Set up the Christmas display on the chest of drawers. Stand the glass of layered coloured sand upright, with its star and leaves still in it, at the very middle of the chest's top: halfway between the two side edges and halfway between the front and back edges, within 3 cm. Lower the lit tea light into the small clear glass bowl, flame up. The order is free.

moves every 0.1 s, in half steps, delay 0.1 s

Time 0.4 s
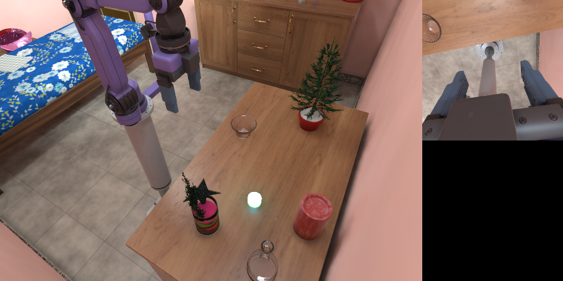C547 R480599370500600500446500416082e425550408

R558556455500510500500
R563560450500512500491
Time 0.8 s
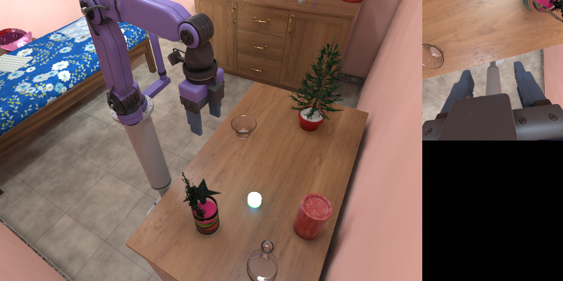C547 R495615358499600501438500422053e439552399

R564564448498512498500
R566564448498514498492
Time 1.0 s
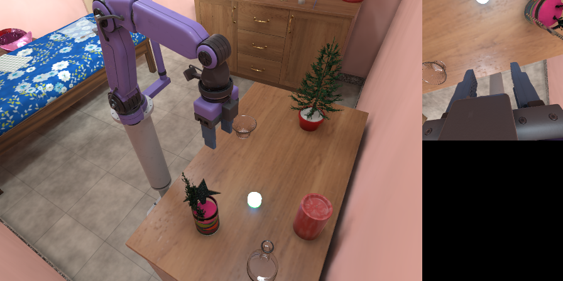C547 R501620354500600500435500424053e447555394

R563564450500512500500
R561568451500510500497
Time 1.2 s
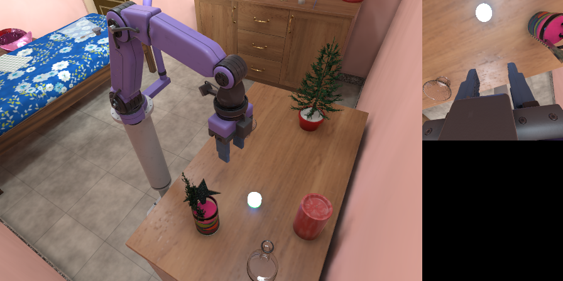C547 R508627348499600501431500427045e455560388

R554572456498508498500
R544572464498506498500
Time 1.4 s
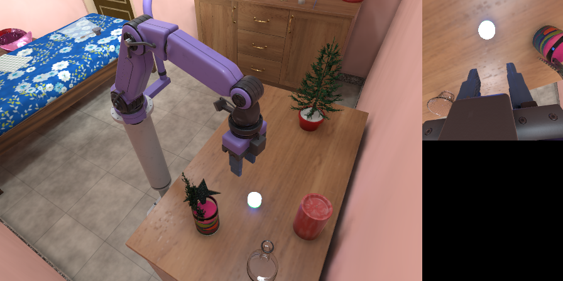C547 R514635343500600500429500430042e462565384

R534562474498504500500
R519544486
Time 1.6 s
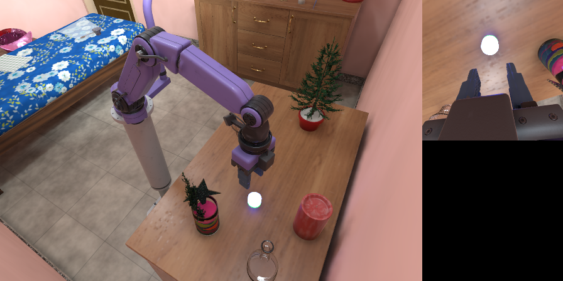C547 R518643340500600500428500431042e467570381

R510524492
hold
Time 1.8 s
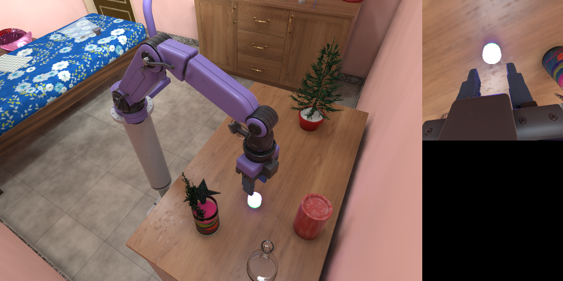C547 R519646339500600500428500431042e468571380

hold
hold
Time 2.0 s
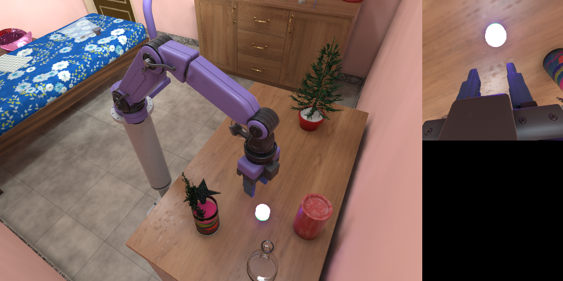C547 R519646339500600500428500431042e468571380

R500500498
R505504487
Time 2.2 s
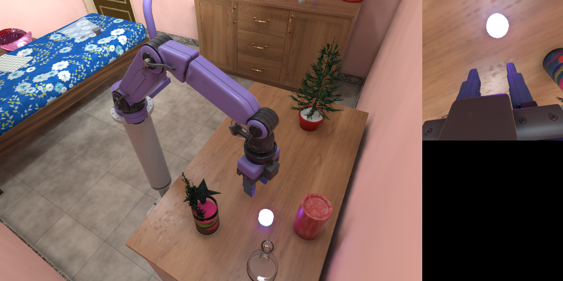C547 R519646339500600500428500431042e468571380

R514510472
R523514456
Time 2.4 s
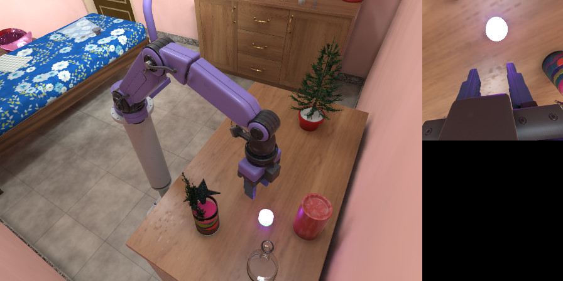C547 R521647336500600500428500431042e470574378

R527516446
R522514453
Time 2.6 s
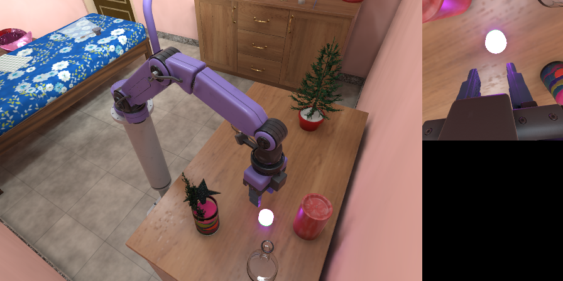C547 R524649330500600500428500431042e473580374

R515510468
R508504483
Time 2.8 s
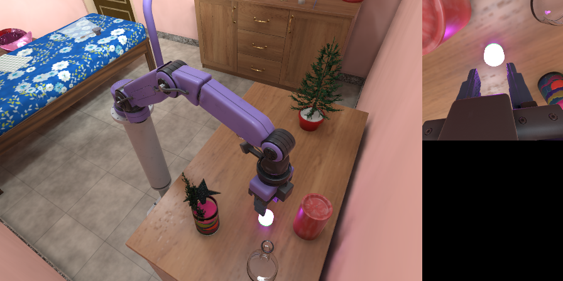C547 R525650327500600500428500431042e476585371

hold
hold
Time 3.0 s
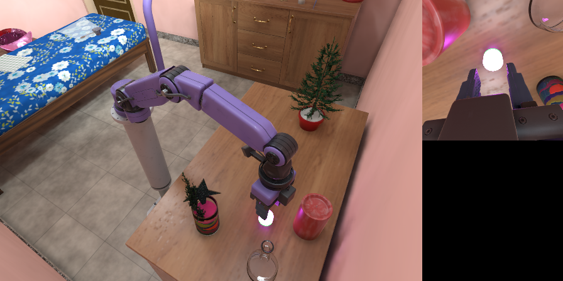C547 R526650326500600500428500431042e476585371

hold
R501518496500500500496
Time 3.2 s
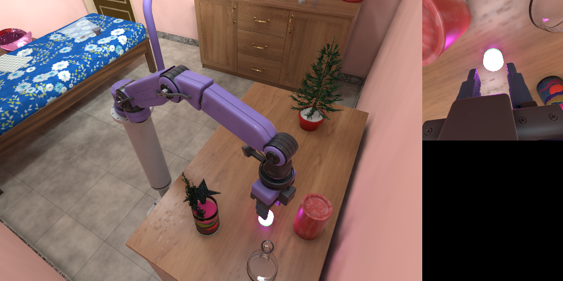C547 R526650326500600500428500431042e476585371

R503534495
R503538496
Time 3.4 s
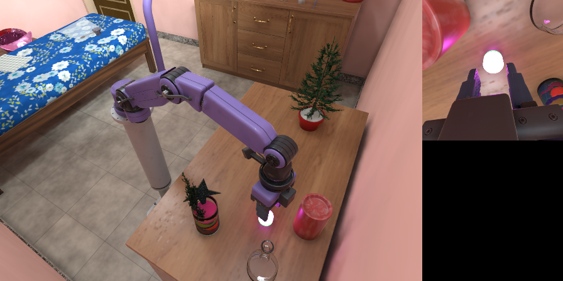C547 R526654325500600500428500431042e477587370

R502532498
R500518500500500500496
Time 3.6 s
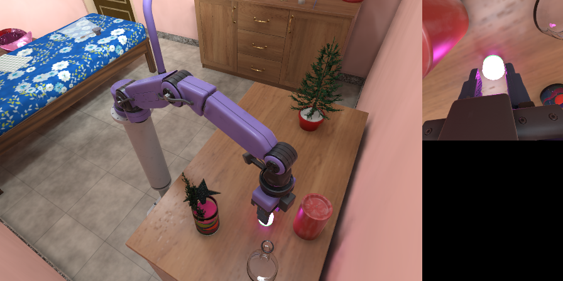C547 R526658325500600500428500431034e477588370

R498506500
R500500500500500500496
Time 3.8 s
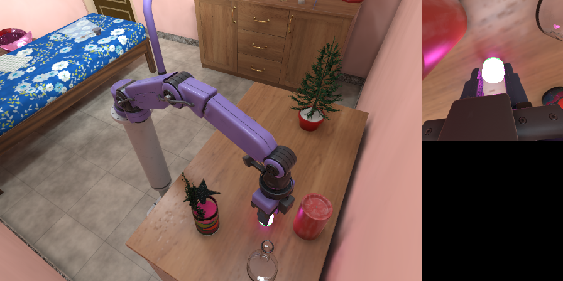C547 R526658325500600500428500431034e477588370

hold
R500500500500500500496
